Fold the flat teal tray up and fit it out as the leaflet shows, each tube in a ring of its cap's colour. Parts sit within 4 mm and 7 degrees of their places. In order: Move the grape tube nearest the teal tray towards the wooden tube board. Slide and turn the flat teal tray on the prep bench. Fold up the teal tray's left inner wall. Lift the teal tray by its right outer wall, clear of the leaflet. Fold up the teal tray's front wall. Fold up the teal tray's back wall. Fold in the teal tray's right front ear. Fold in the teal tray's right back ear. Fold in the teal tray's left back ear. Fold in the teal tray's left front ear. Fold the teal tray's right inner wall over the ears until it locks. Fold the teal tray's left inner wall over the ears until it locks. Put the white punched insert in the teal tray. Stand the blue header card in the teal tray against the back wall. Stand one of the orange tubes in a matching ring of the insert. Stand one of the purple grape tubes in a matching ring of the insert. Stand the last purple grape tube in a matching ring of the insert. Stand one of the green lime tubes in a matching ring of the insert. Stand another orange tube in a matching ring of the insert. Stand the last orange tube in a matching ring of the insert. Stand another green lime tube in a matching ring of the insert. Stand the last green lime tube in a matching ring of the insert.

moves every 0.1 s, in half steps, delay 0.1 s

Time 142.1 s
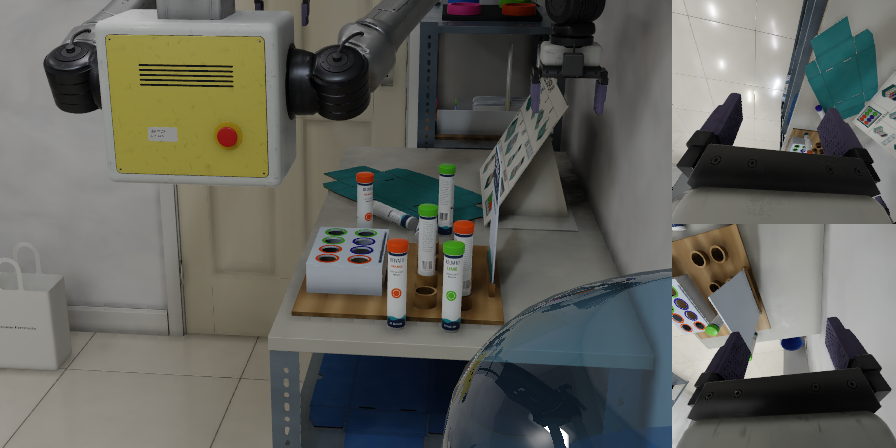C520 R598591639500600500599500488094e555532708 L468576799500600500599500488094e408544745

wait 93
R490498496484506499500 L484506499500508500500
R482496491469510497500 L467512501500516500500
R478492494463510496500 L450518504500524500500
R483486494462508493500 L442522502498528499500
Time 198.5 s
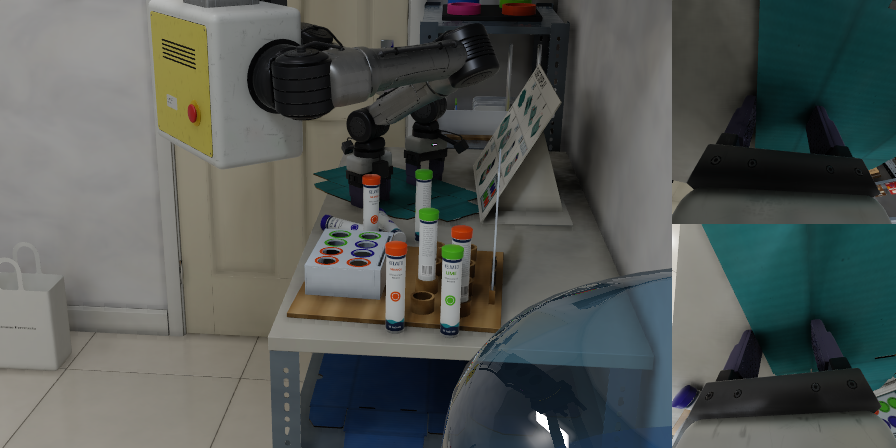C520 R518668749503600502578496563062e563577697 L552668787498600497422497437063e482592815

hold
hold
hold
hold
hold
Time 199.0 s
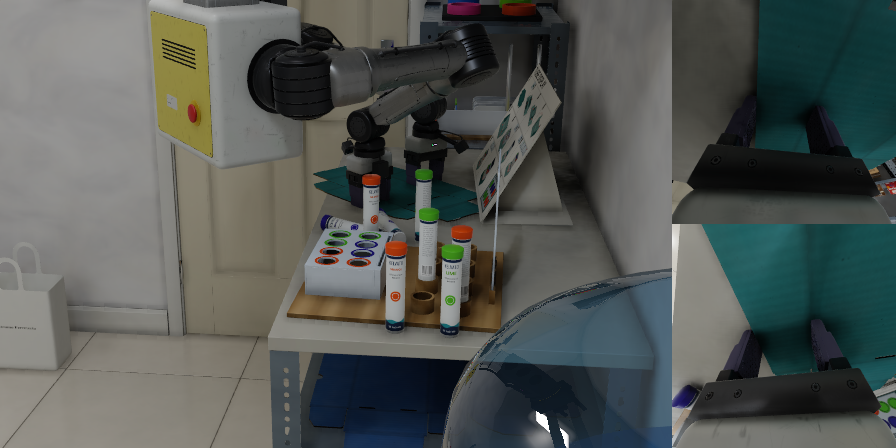C520 R518668749503600502578496563062e563577697 L552668787498600497422497437063e482592815

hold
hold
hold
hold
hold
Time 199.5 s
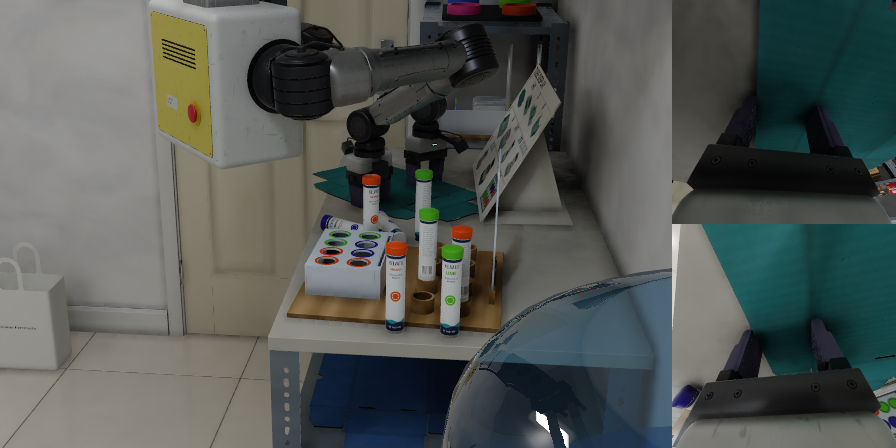C520 R518668749503600502578496563062e563577697 L552668787498600497422497437062e482592815

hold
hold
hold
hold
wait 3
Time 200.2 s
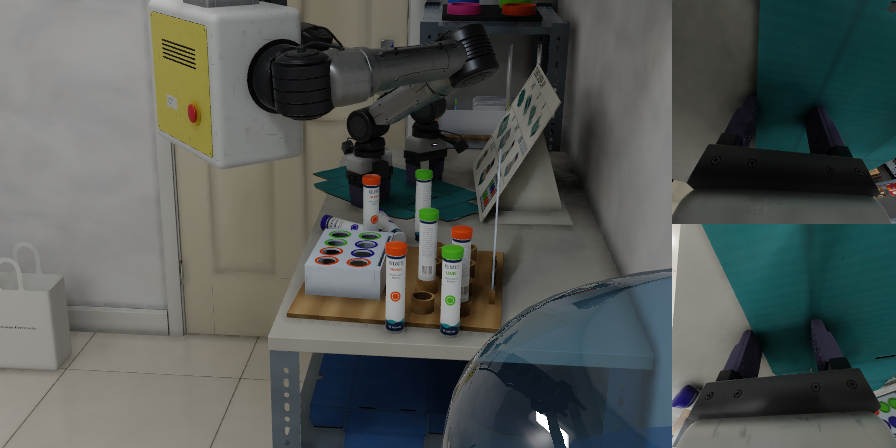C520 R518668749503600502578496563062e563577697 L552668787498600497422496437063e482592815

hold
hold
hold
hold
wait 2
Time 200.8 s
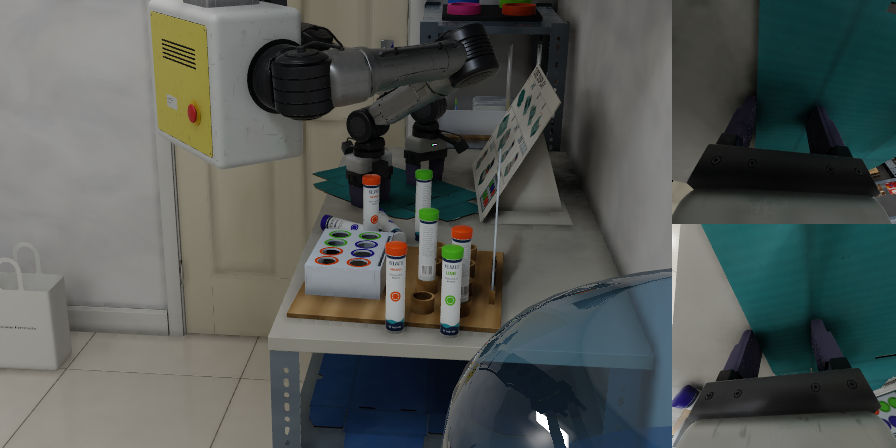C520 R518668749503600503578496563062e563577697 L552668787497600497422496437063e482592815

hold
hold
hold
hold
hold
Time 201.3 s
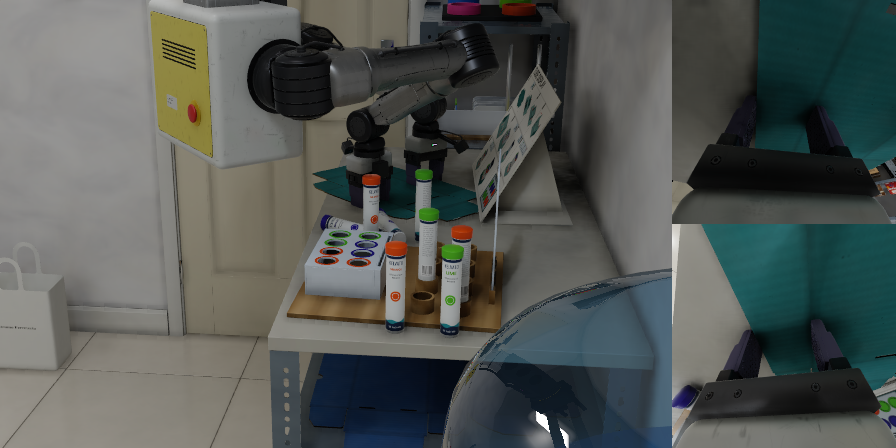C520 R518668749503600503578496563062e563577697 L552668787498600497422496437063e482592815

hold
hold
R507500504 L493502493498502503500
R503500499501500498500e498488503 L499502502498500503500
R498494496501498498500e496488502 L504496509498500503518
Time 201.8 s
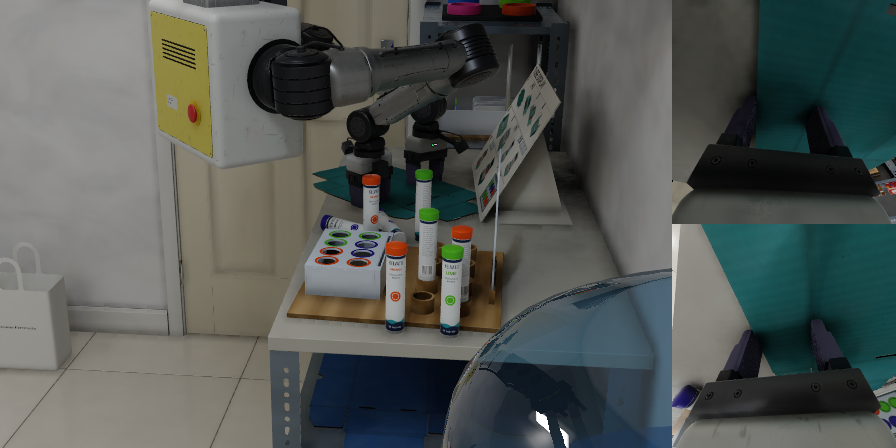C520 R518668749503600503578496563061e562576697 L552668787497600497422496437062e483591815

R499480490e503480495 L501484506e501490503
R504464486500502500460 L493474493500500500500
R523456486501508498460 L477476476502500497500
R544468485500516496460 L459496460502500497500
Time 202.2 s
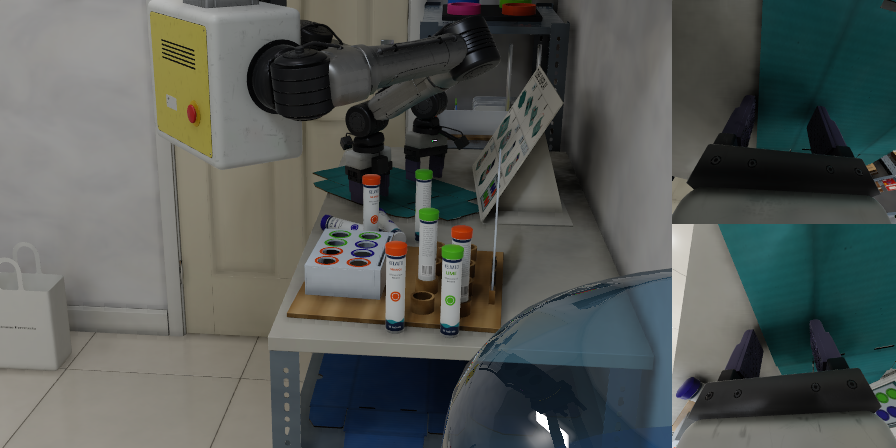C520 R519663746504600503578495562059e564571694 L551665787497600497423495437075e481589816

R559484485501526494500 L450500452502500497500
R572496486503532492500 L451502451502500497500
R580502488502534489460 L458506458504500498500e491496506
R582502489502534489460 L466514467e496500502
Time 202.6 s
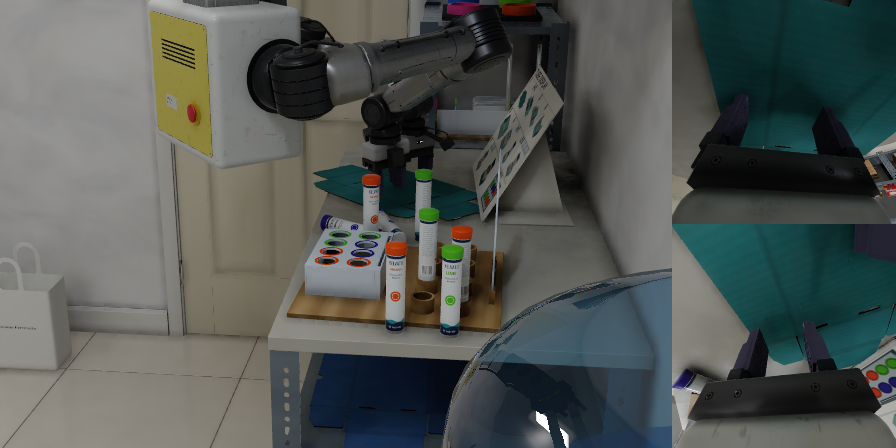C520 R533660743510599503589490545036e568568686 L541665777500600499422499437080e478588819

R579504490504534490500 L479522480e501508498
R579504490504534490500 L487530490500500500500e501512498
R580502488504534490500 L493530496
R580502488504534490500e509496477 L492534497
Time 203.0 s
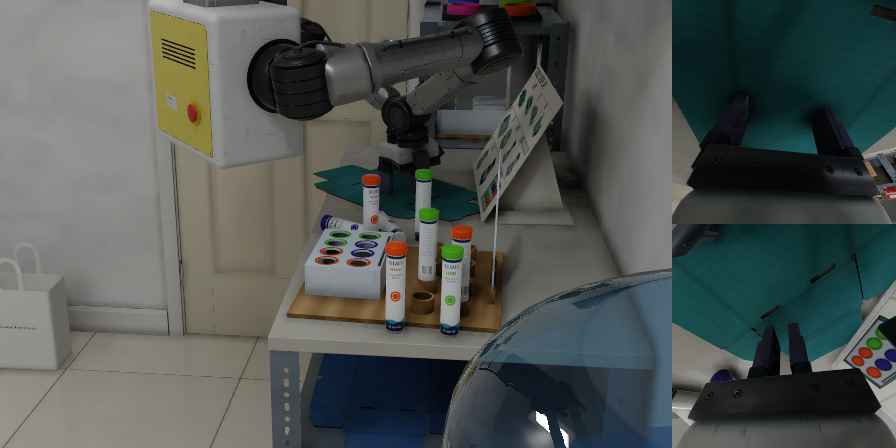C520 R550660741518598502596482521005e572568679 L537668773500600500422500437080e478589819

R577504486501534491500e511504474 L490536496
R572506486501532491500e516526467
R561516486501526494500e515532469
R548526487500518496500
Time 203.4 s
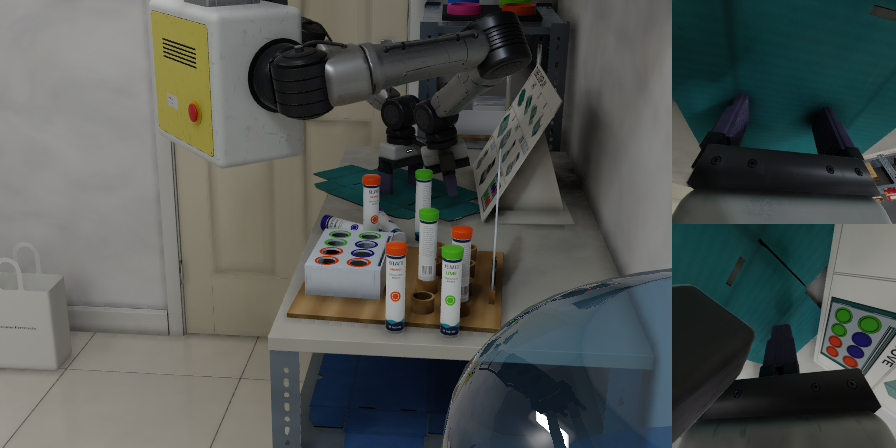C520 R567661739524597498597476497000e574572673 L537668773500600500422500437080e478589819

R533530492
R520530494501502498500
R514518492
R512506489
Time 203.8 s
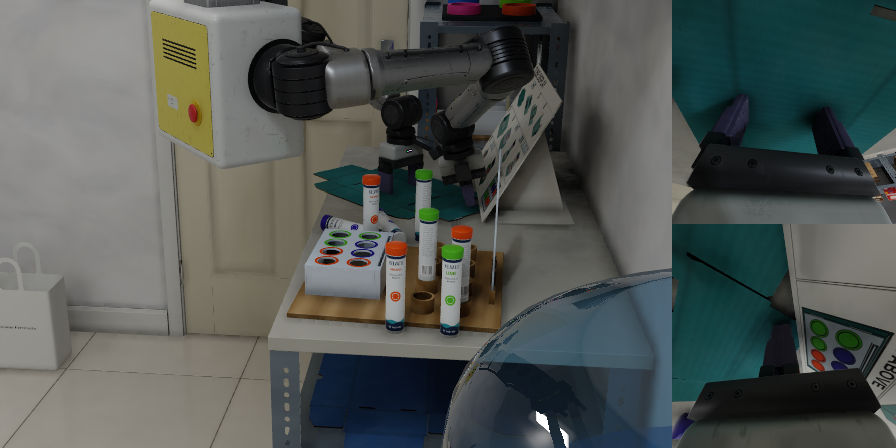C520 R574667738525597498596474491000e575576672 L537668773500600500422500437080e478589819

R516506489
R517506487
R517506487
R518506486
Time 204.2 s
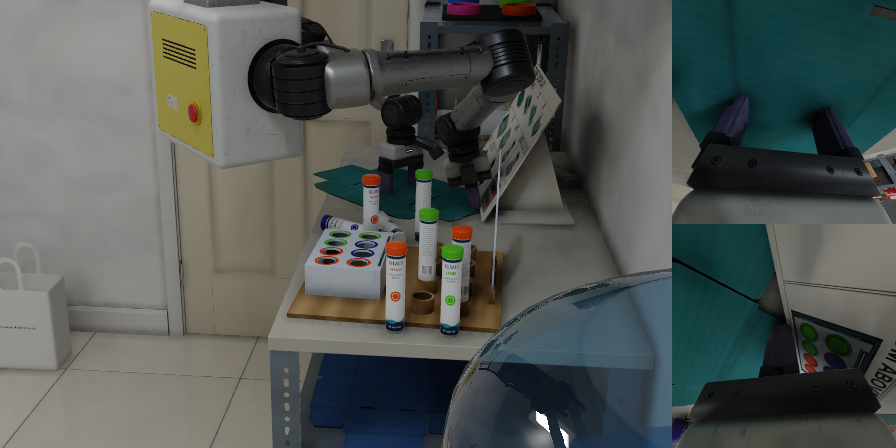C520 R577667737525597498596475491000e575576671 L537668773500600500423500437080e478589819

R525506483
R529506480e505510484
R533506478e506518483
R535508474e506520483
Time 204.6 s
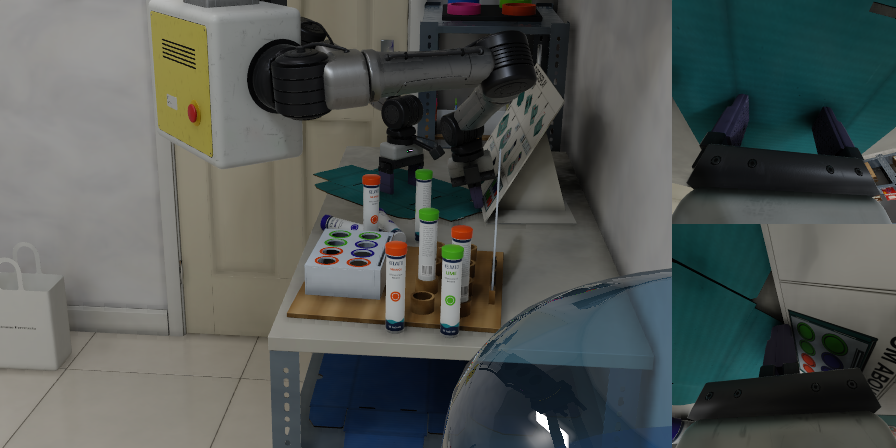C520 R579666738524597500597476492000e576578668 L537668773500600500423500436079e478589818

R536508473e505514484
R538508472
R540508470
R538508469
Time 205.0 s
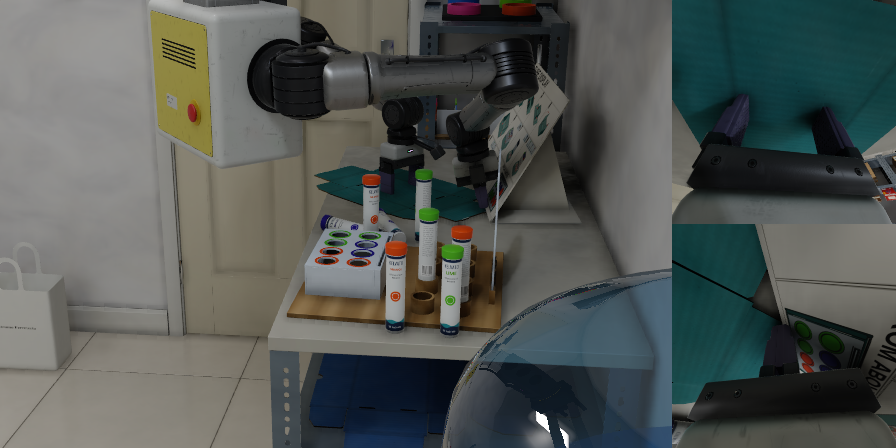C520 R581666737523597500597477492000e577580666 L538668773500600500423500436079e479589818

R535510470
hold
hold
R523510474
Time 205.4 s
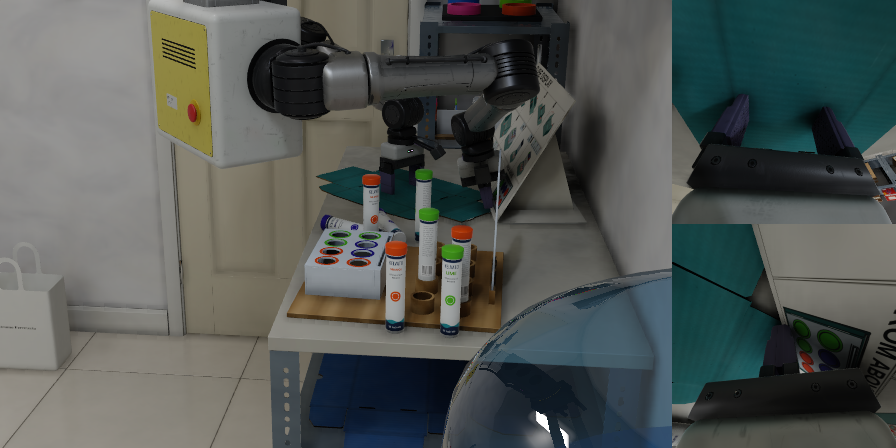C520 R583666736523597501597477492000e577580665 L538668772500600500423500436079e479589818

hold
hold
hold
hold
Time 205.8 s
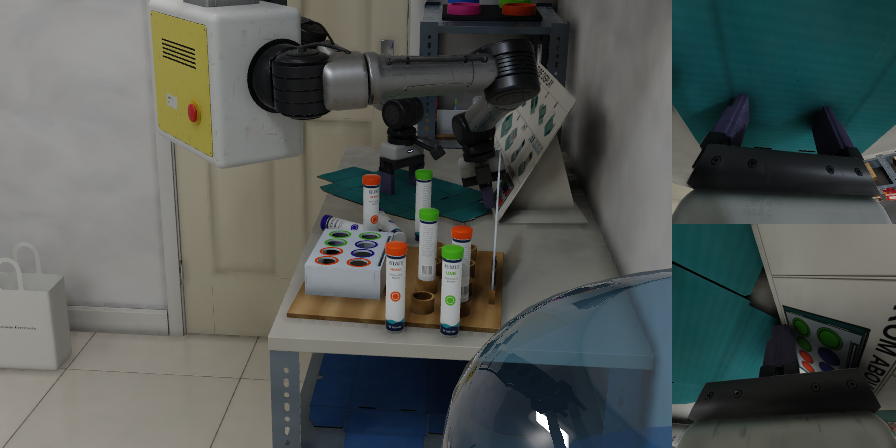C520 R584666736524597500597476492000e577579665 L537668773500600500423500437079e479589818

hold
hold
hold
hold
hold
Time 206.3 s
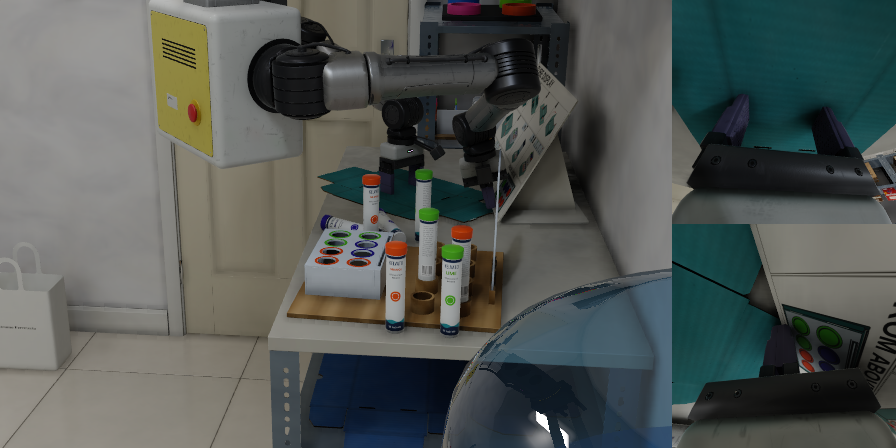C520 R584666735524597500597476492000e577579665 L537668773500600500423500437079e478589818

hold
hold
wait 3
Re496486514 Le498518499
Re491464530
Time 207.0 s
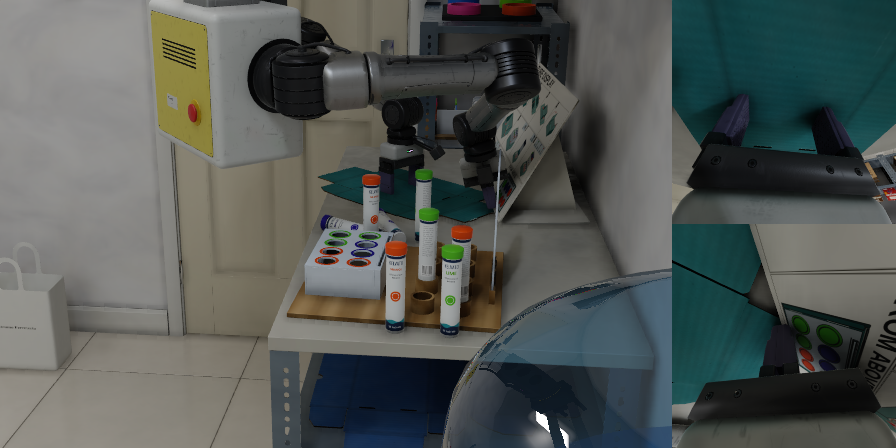C520 R585666735525597500597475492000e577578666 L537668773500600500423500437079e478589818

R509512485e487454537
Re483454543
Re480456544
Re477458545
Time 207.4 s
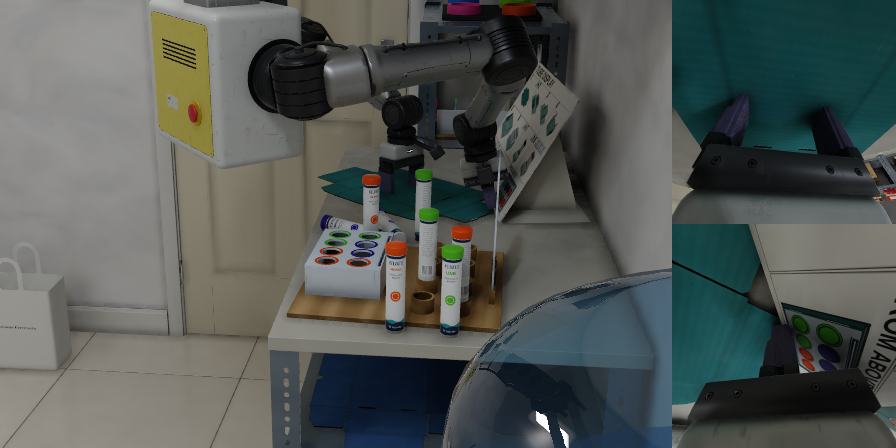C520 R585666735525597499597475492000e573567674 L537668773500600500423500437079e478589819

R509512485e478470543
Re486484527
hold
hold
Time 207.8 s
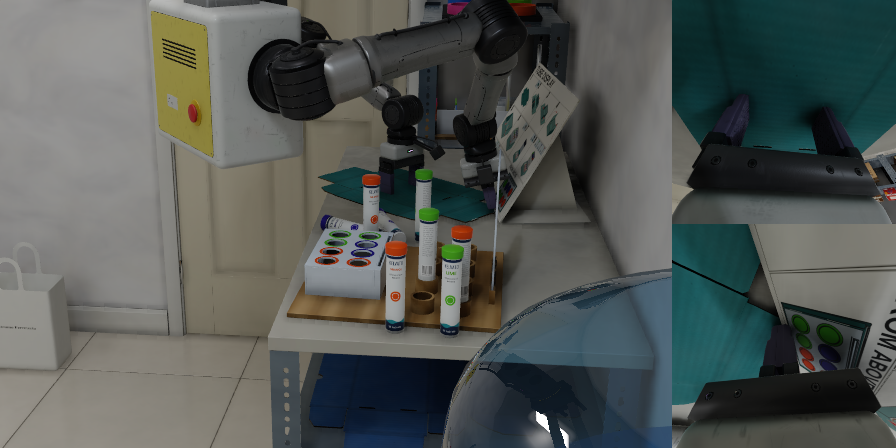C520 R585666735525597499596475492000e570561679 L537668773500600500422500437079e478589818

hold
hold
hold
R492504483e505506491
R475494480497502501540e511504474 L491534499
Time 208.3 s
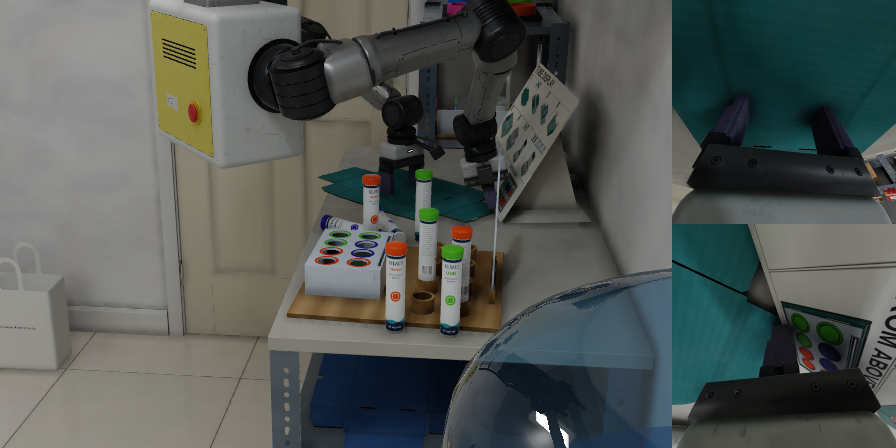C520 R585666735525597499596475492000e571561678 L537668773500600499423500437079e478589819

R471482468506502506500e525506438 L500522493502494501500
R475466461519502512500e534506396 L513510482502490501500
R490458447528504515500e536512362 L528504466500490500497
R499456441532502517500e529526344 L540500454500494500495
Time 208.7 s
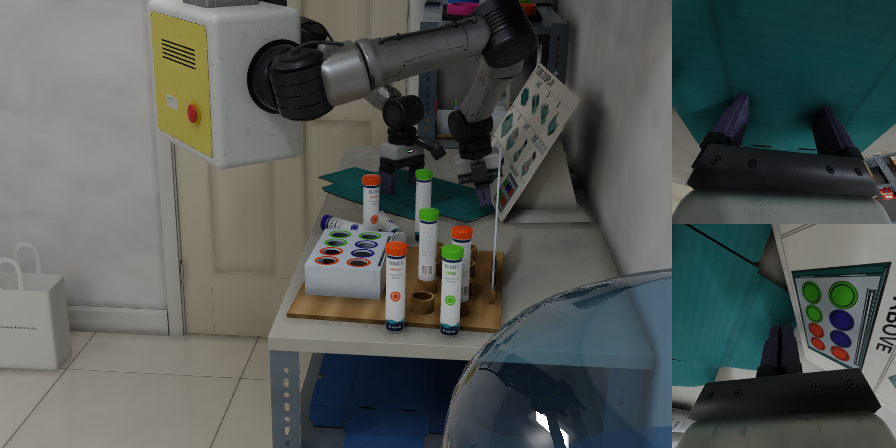C520 R580661728520598508597481488011e577563658 L539668771500600500425500434080e481589816

R501454442533502518500e516538341 L541500453
R500456443532502520500e501532350 L536502454
R503456443532502520500 L536504454
R506458445533502518500 L538504453498500499495
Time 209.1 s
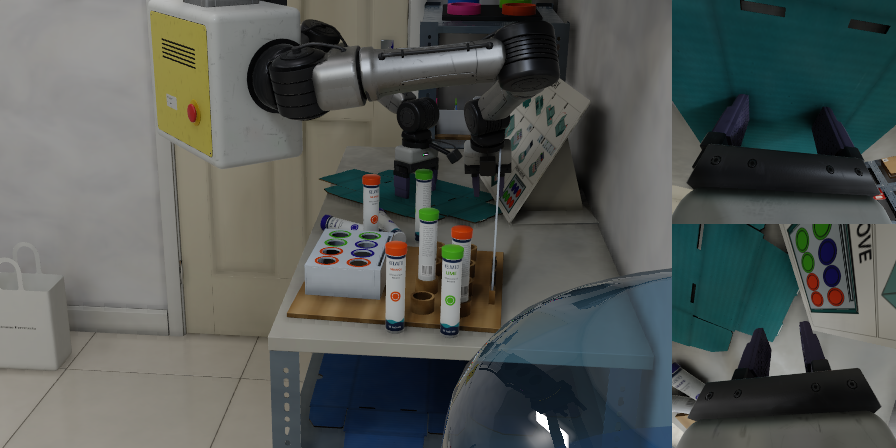C520 R580650715507595531599498484040e577569625 L546668761499600500426500433075e490591808

R513456452533502518500 L538504453
R521456459532502520500 L536504454501498498497
R532458468532502520500 L536504454
R545458474533504518500 L538504453
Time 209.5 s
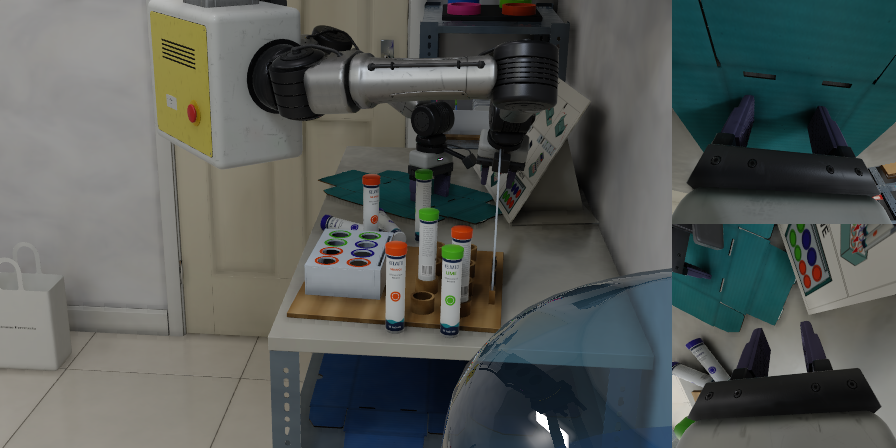C520 R583641706495584553597516484040e571573604 L554668752499600500426499433067e497593800

R557458481532504517500 L538504453
R566460489532502517500 L538504453501500498495
R570460494533502518500 L538506453e532504449
R572458493533502518500 L540506454
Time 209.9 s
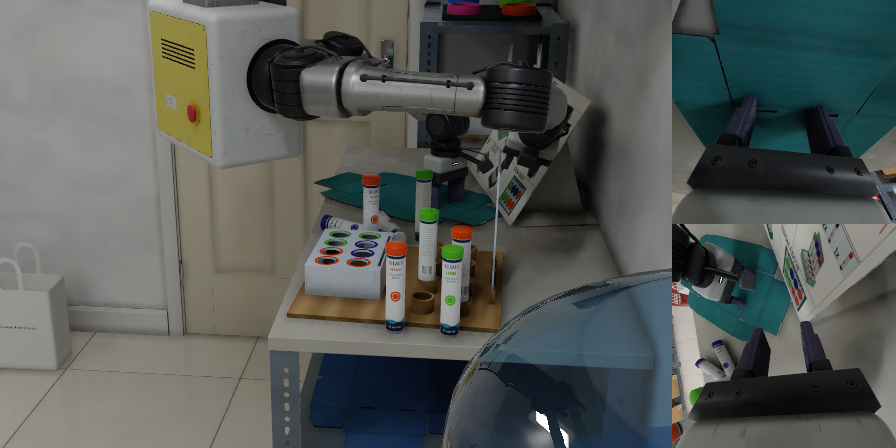C520 R595632702486568572594533487040e568580597 L561668742499600500426499433062e504594790

R568462497533502518500 L538512458
R555472506530502516500 L533520462
R540484520521504508500 L523536474501498498497
R538490530e510528525 L520550475
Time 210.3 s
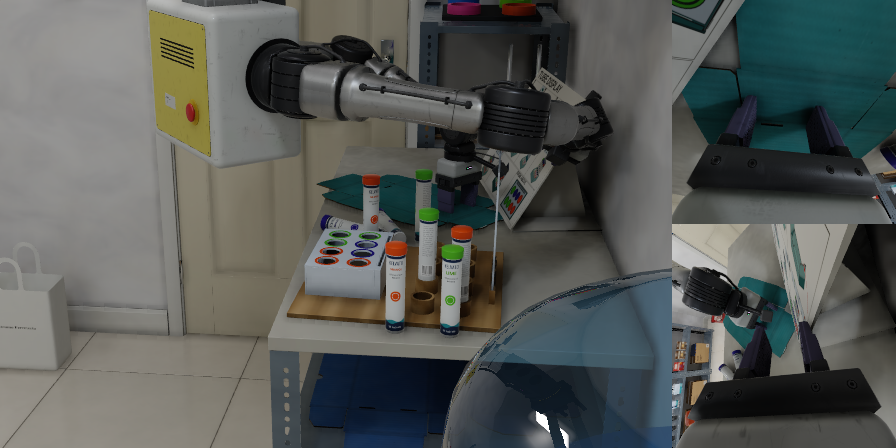C520 R605626702478548585588548496035e569586599 L566668736498600500426498433060e508595782

R535492531 L512562481
R512492496499500497500e499496497 L514494500500500500500
Re501488498
hold
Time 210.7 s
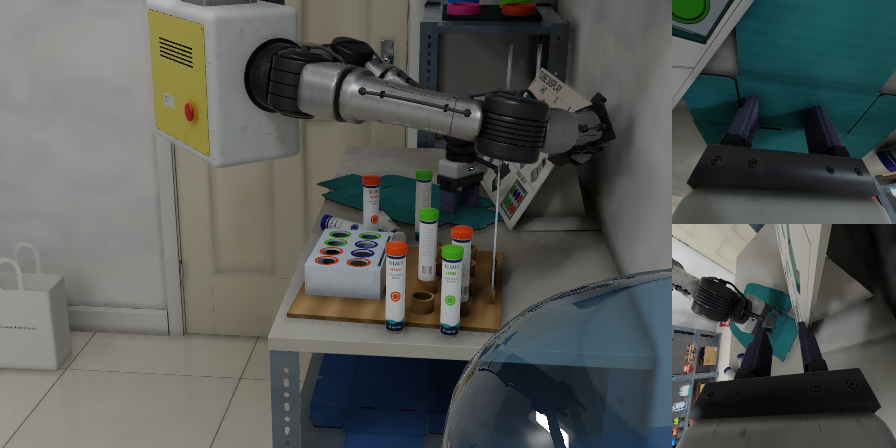C520 R606625702477547585587549496038e569587599 L568666735498600499426498433061e508595783

R509500501
hold
hold
hold
